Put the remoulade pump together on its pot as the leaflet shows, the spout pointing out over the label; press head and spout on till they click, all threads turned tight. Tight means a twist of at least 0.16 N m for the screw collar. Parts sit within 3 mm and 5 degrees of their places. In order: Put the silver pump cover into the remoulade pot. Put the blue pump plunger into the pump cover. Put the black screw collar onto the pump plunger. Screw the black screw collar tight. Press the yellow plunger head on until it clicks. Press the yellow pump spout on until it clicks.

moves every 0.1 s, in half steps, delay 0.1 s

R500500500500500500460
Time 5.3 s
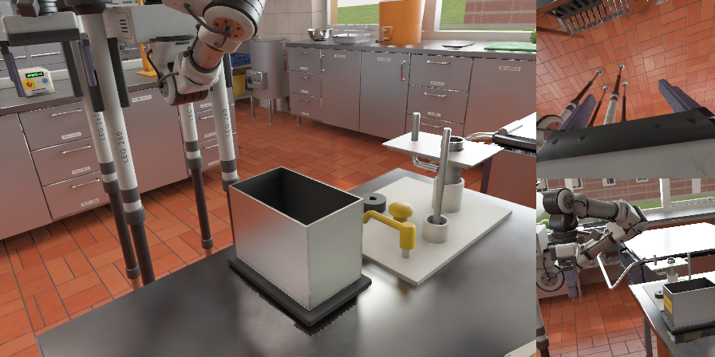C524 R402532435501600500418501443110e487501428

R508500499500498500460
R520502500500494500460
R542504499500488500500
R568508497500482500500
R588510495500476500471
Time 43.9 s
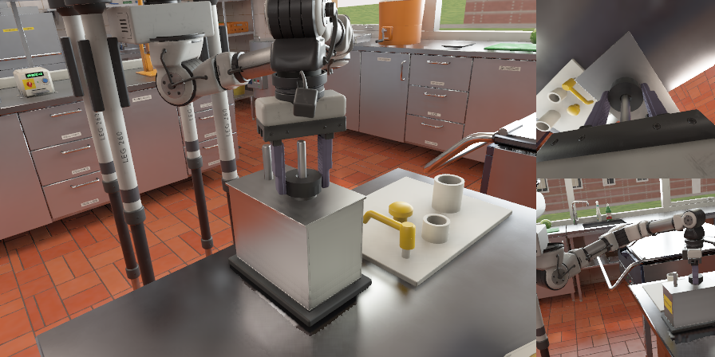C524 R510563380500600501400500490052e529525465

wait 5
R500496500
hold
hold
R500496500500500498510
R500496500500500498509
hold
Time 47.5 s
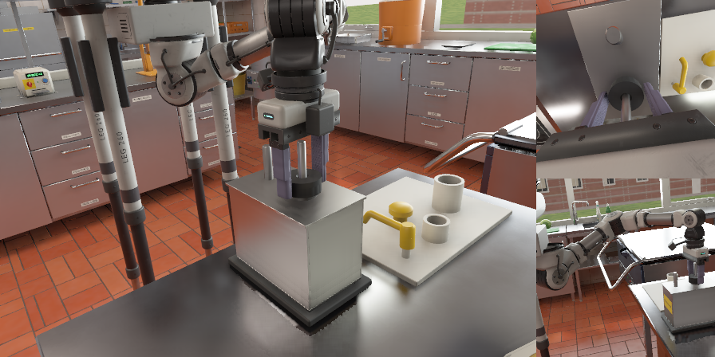C524 R510562380500600501565500576061e525509468

R500502500500416500500
R500498500502460500500
hold
R500500500500500500500
R500502500500500500460
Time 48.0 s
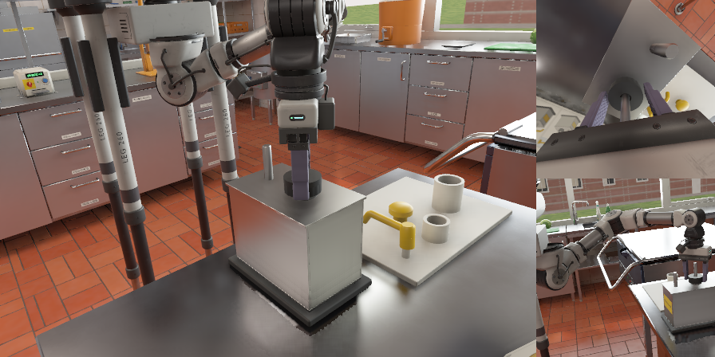C524 R510562380500600501511499599061e524508468

R500500500500500500460
R500500500500500500460
hold
R500500500500502500460
R500500500500502500490
R500500500500524500490
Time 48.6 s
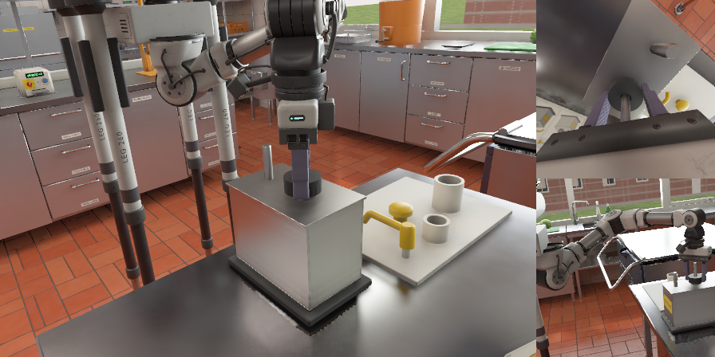C524 R510562380500600501512499599053e524508468

R500500500500568500490
R500500500500598500500e510528495
R500500500500608500500
R500500498500608500500
R500500498500608500500
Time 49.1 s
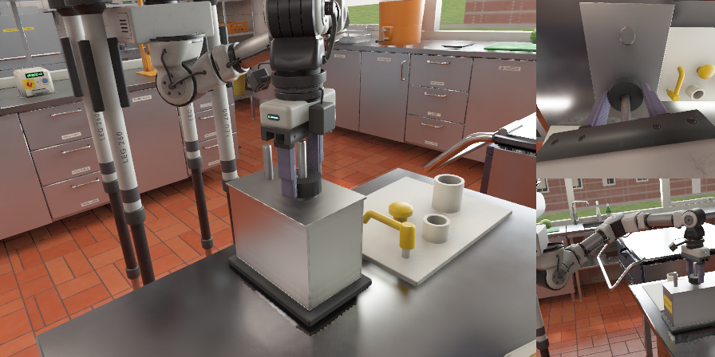C524 R510562380500600501576499565053e526514467

R500500500500608500500
R498500500500608502500
R498500500500610502500
R498500498500610500500
R498500498500608502500
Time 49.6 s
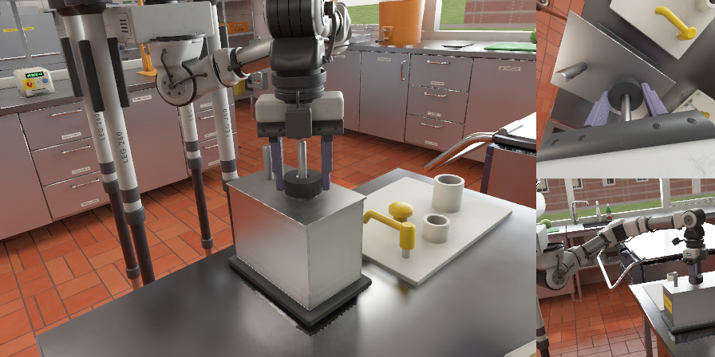C524 R510563380500600501595500468053e528519466

R498500498500608502500
R498500500500610502500e500498502
R498500500500610502500
R498500500502608500500
R498500500502608500500
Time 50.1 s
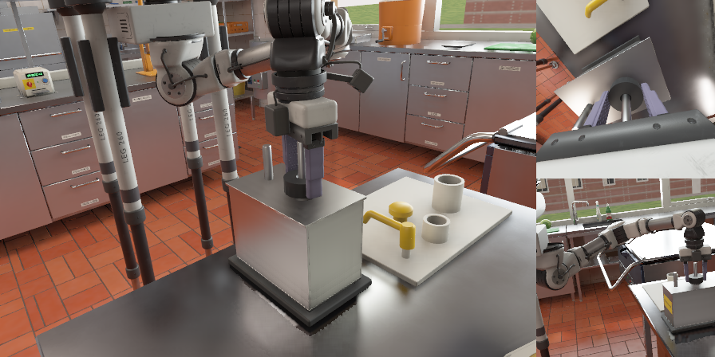C524 R510563380500600500521500402053e528522466

R498500500502608502500e498492502
R498500500502608500500e496482500
R498500500502608500500
R498500500502610500500
R500500500502610500500
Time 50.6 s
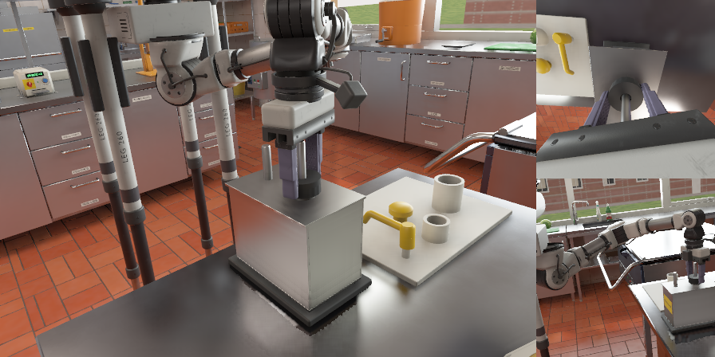C524 R510563380500600500427500431053e528522466

R500500500502608500500
R500500500500584500500
R500498500500540498500
hold
hold
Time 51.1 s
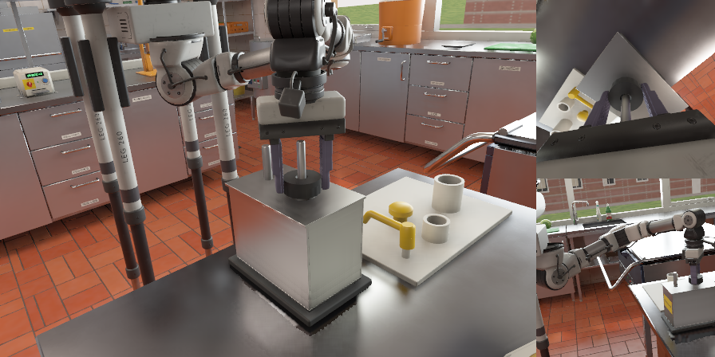C524 R510563380500600501400500494053e528524465

R500498500500500500510
R500498500500500500508
R500498500500500498500
hold
hold
hold
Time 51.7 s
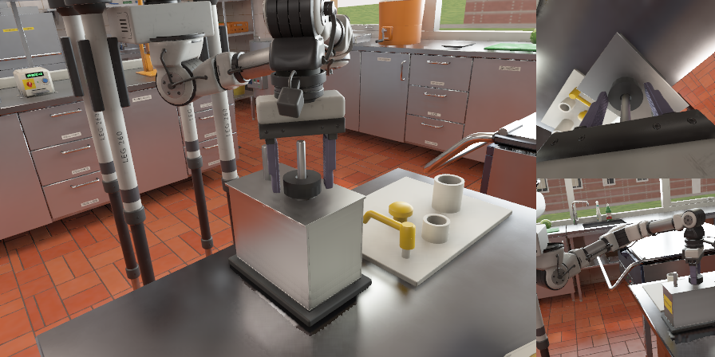C524 R510562380500600501400500494061e528524465

R500502500500492500500
R500502500500454500500
R500500500500414500500
R500500500500396500500
R500500500500392500500
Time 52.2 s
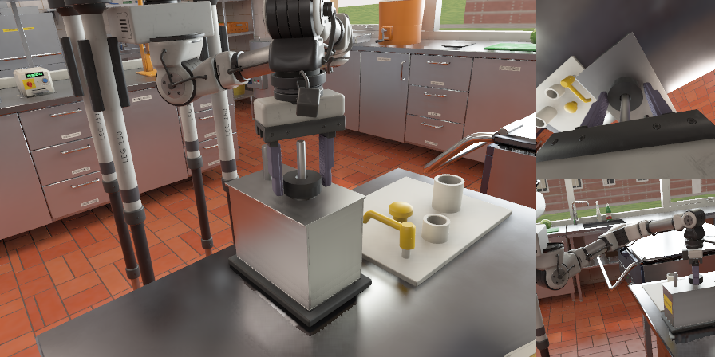C524 R510563380500600501412501452061e528522465

R500500500500392500500
R500500500500392500500
R500500500500390500500
R500500500500390500500
R500500500498392500500
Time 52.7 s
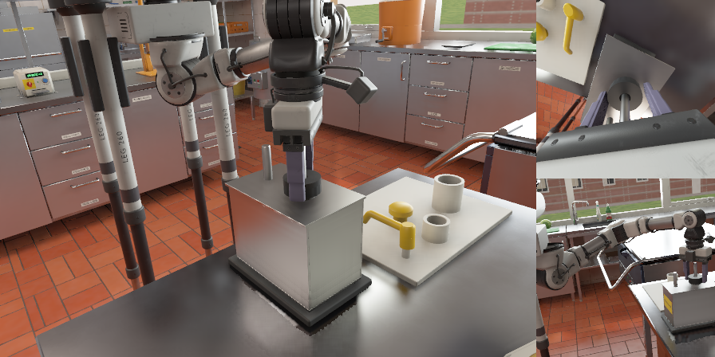C524 R510563380500600501486501401061e527518466

R500500500498392500500
R500500502500392500500
R500500500500392500500
R500500500500392500500
R500500500500392500500
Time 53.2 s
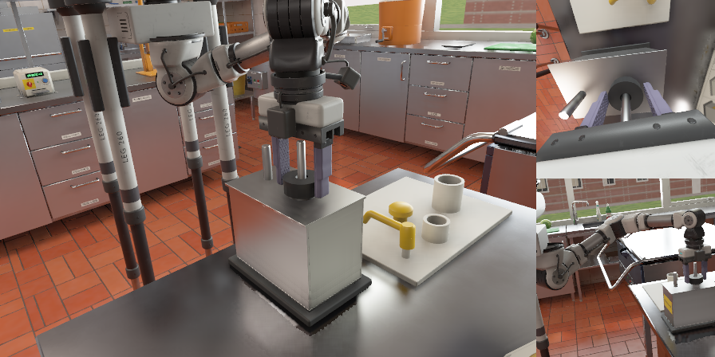C524 R510563380500600501578501437061e526513467

R500498500500392500500e498494502
R500498500500392500500
R500500500500392500500e498496502
R500500500500390498500e502508500
R500500500500390500500
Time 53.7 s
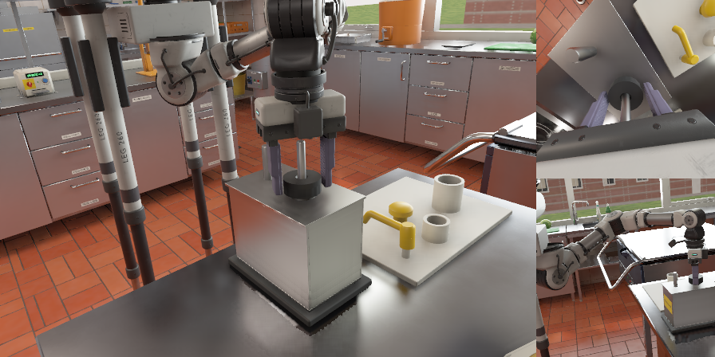C524 R510563380500600501590500544061e525510467

R500500500500392500500e498492502
R500500500500392500500e502504500
R500500500500400500500
R500500500500438500500
R500500500500478498500
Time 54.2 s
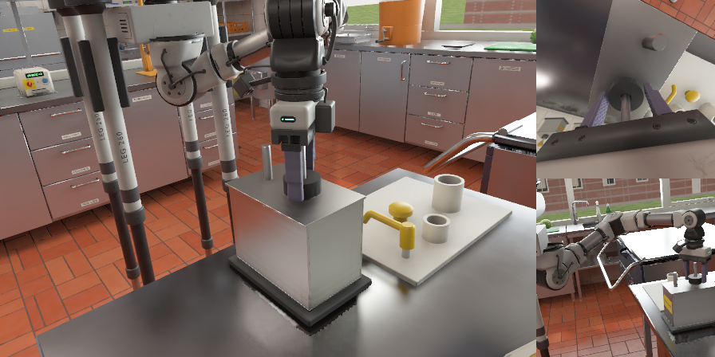C524 R510563380499600501516499599061e525509468

hold
R500500500500500500460
R500500500500500500460
R500500500500500500460
hold
R500500500500500500460
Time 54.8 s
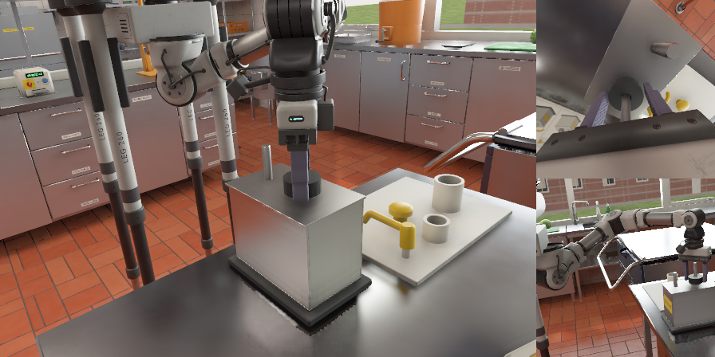C524 R510563380500600501511499599053e525509468

R500500500500500500490
R500500500500508500490
R500500500500546500490
R500500500500588500500
R500500500500606500500
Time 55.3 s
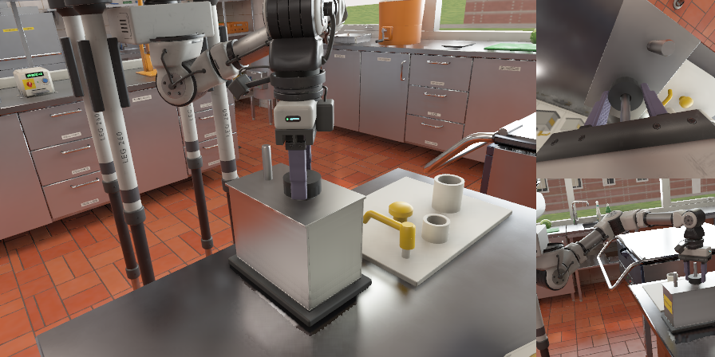C524 R510563380500600501535499594052e525511468

R500500500500608500500
R500500500500608500500e507528491
R500500498500608500500
R500500498500608500500
R500500500500608500500
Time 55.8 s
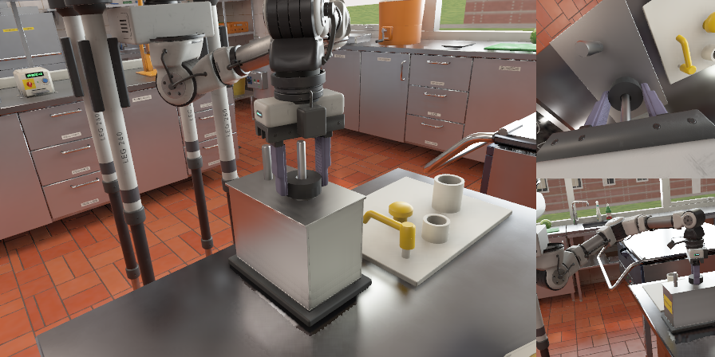C524 R510563380500600500598500519052e527518467

R500500500502608500500
R500500500502610500500
R500500500500610500500
R498500498500608500500e500502498
R498500500500608500500e498490500
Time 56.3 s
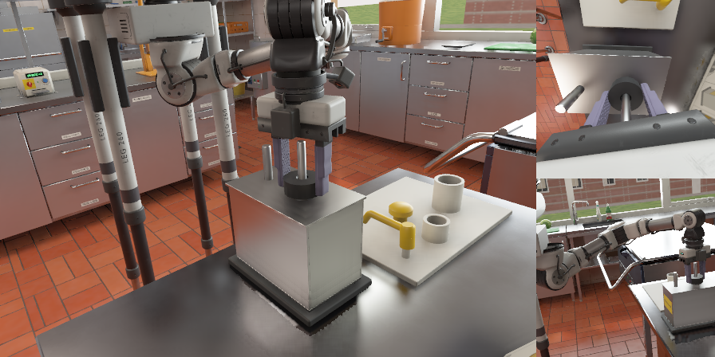C524 R510563380500600501574500433052e528521466

R498500500500608500500
R500500500500608500500
R500500500500610500500e500500500
R500500500500610500500e496484498
R498500500500608500500
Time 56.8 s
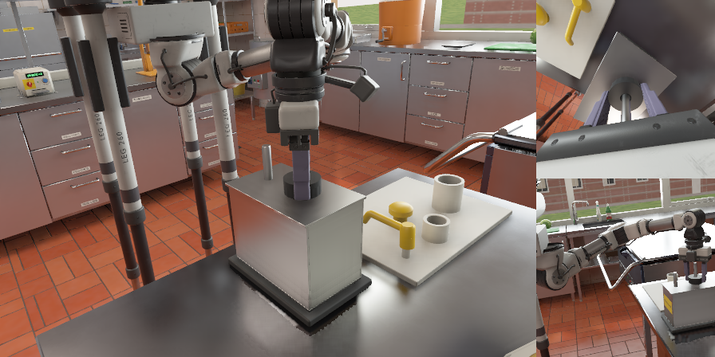C524 R510563380500600501470501405052e528520466

R500500500500608500500
R500500500500608500500
R500500500500608500500
R500500500500602500500
R498500500500566500500
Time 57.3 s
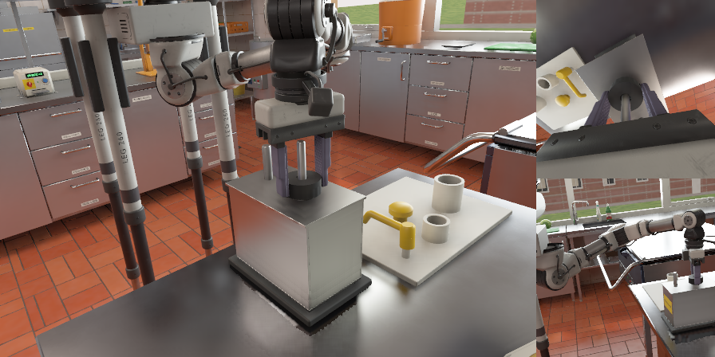C524 R510563380500600501403500475052e528524465

hold
hold
hold
R500500500500504500511
hold
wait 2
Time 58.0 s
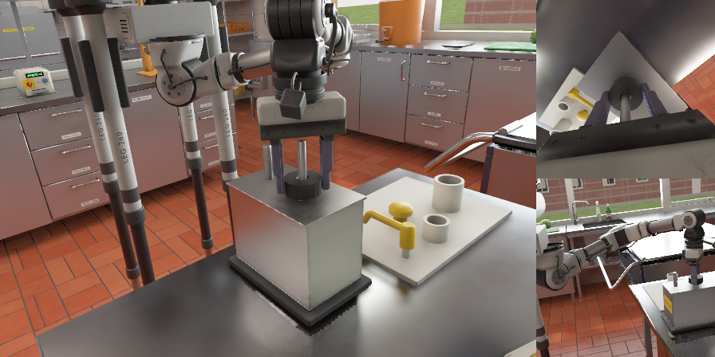C524 R510563380500600501400500492058e528524465

hold
R500500500
R500492500
R500482500
R500462500
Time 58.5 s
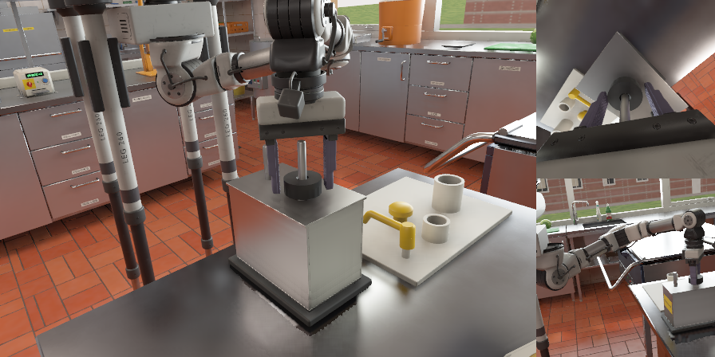C524 R510562380500600501400500494064e528524465

R500440500
R500424500500500500503
R500416500500498500500
R507422505500492500500
R515436512500486500500
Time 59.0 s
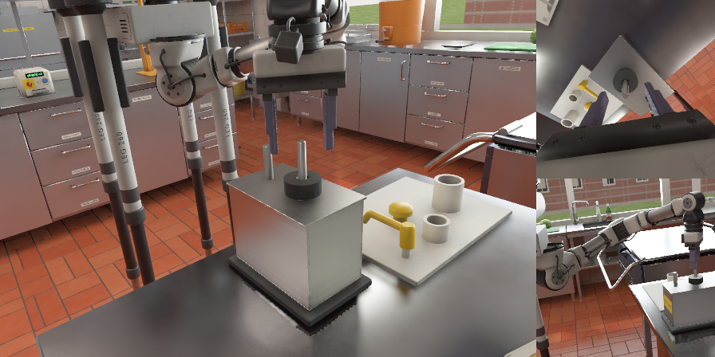C524 R510546380500600501400500493067e525515463

R531464525500480500500
R548500537500478500500
R561528548500478500500
R570544555500478500500e526510570
R573552559502478500500e520502576
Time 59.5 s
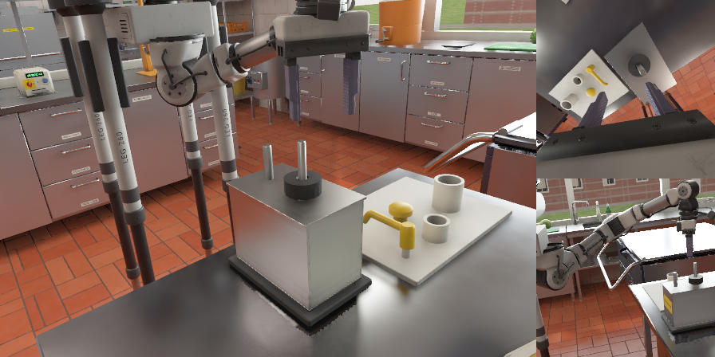C524 R520540388500600500403500476067e527513471

R573554559502480500500e518510571
R573554559500480500500
R575554558500478500500
R572554557500478500500
R570556555500478500500
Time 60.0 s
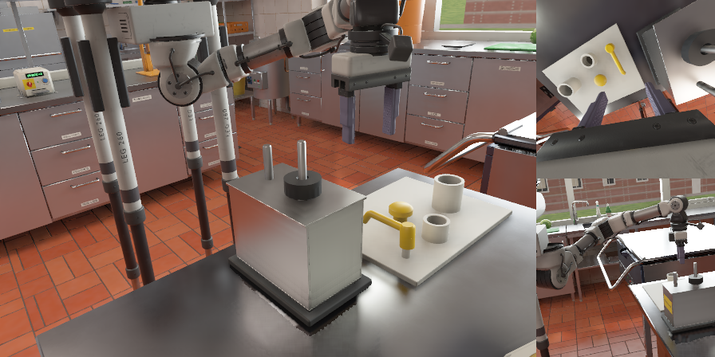C524 R540554404500600501410500456067e533517490

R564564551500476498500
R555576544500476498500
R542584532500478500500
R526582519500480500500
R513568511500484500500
